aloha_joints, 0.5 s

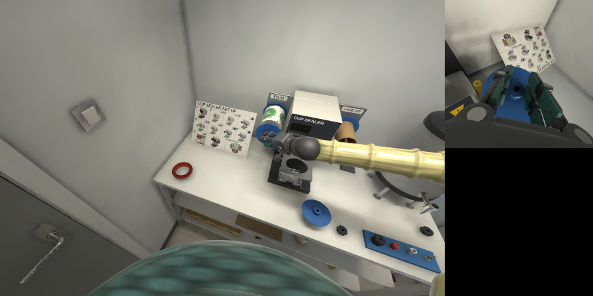R joints 95 64 68 128 24 36 -45, 731 -170 301, 74 43 -52, 18 61 77, 32. Torso joints 771. Base. Camera 131 5 841, 70 5 -72, 7 -100 0
[1.663, 1.109, 1.190, 2.234, 0.421, 0.627, -0.781, 0.29, 0.771, 0.000, 0.000, 0.000]

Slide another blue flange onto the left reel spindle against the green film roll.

[1.687, 1.084, 1.170, 2.158, 0.456, 0.572, -0.807, 0.00, 0.771, 0.000, 0.000, 0.000]
